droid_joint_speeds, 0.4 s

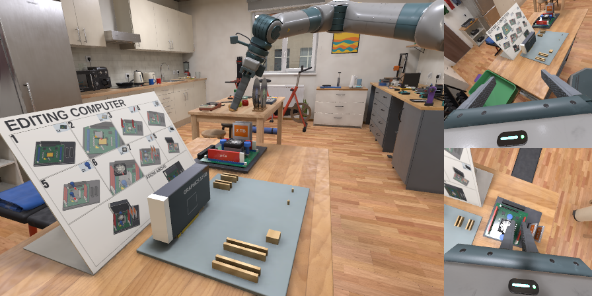R joints 114 56 -117 108 -102 68 55, 671 -379 201, 40 -8 -91, -4 -100 7, 17. L joints 16 94 -6 100 -48 62 -63, 554 481 329, 48 -62 -62, -86 -47 -20, 128. Torso joints 742. Base. Camera 552 478 337, 19 -93 -32, -98 -19 -3

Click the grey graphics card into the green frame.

[-0.07, -0.48, 0.11, -0.03, 0.04, -0.10, -0.42, 0.87, 0.01, 0.00, -0.01, 0.00, 0.00, 0.00, 0.00, 0.00, 0.000, 0.000, 0.000, 0.000]
